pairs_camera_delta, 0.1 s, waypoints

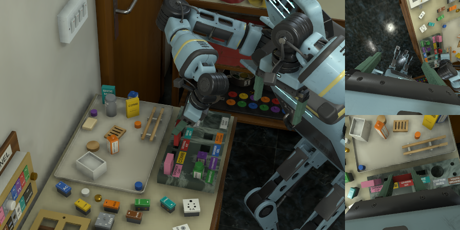R 17 34 1730, -49 60 63, 22 -62 75, 45. L 252 -20 1309, -3 76 65, -68 -49 55, 110. Base. Camera 1255, 3 -76 -64

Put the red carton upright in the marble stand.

R: position x=+0 y=+8 z=+6 rotation rx=+0.2 ry=-0.6 rz=-0.3 grip=-2 | L: position x=+0 y=+0 z=+0 | base forward=+0 left=+0 turn_left=+0.0
